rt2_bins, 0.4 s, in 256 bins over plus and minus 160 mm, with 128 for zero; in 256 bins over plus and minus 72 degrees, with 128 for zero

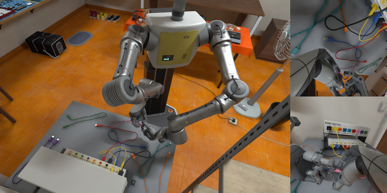R 407 -258 103, 44 13 -89, 51 -85 13, 9, tips 17 32 122, 18 69 124, 7 47 80, -11 44 71. L 416 -251 105, -80 -60 -1, -11 13 99, 0, tips 18 -41 122, 19 -61 123, 7 -49 68, -11 -47 61. Base. Camera 879 -369 923, -63 17 -76, 21 98 4

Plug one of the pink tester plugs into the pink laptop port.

0 129 128 127 128 128 123 255 129 134 128 129 122 128 128 128 128 128 128 128 128 128 128 128 128 128 255 128 128 128 128 128 128 128 128 128 128 128 128 128 128 128
